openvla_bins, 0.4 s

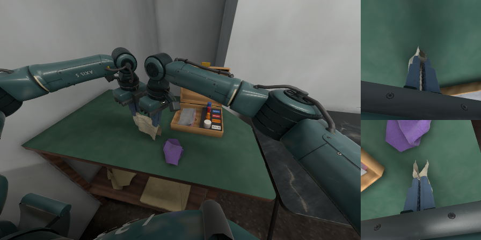R -93 10 458, -18 73 66, -58 46 -67, 2. L -192 -34 513, -10 71 70, 58 -53 62, 5. Base. Head 13 39. Camera 406, 0 -78 -63

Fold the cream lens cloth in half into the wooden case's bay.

136 120 128 127 158 165 7 151 109 141 136 162 160 10 128 128 128 128 128
